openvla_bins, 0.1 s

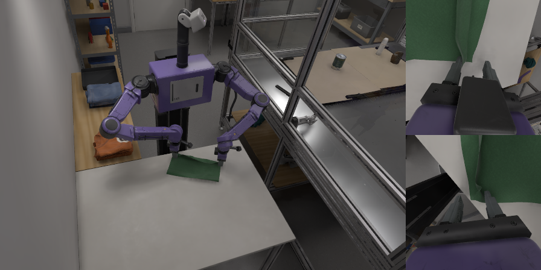R -160 103 1736, -5 54 84, -15 83 -54, 50. L 107 149 1719, -4 55 84, 15 -82 55, 50. Base. Camera 1329, 7 -71 -70

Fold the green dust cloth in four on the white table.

128 127 130 127 128 128 136 128 126 130 127 127 128 135 128 128 128
